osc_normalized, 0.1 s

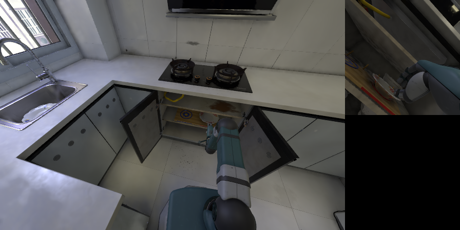R 701 -83 441, 80 -13 -58, 58 -8 81, 16, tips 15 31 124, 23 62 125, 6 63 125. Base. Head 6 46. Camera 20 181 1272, 69 7 -72, 10 -100 0

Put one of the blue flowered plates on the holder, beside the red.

[-0.084, 0.018, 0.099, 0.002, 0.017, 0.001, 0.64, 0.000, 0.000, 0.000, 0.000, 0.000, 0.000, 0.000, 0.000, 0.000, 0.000, 0.000, 0.000, 0.000, 0.000]
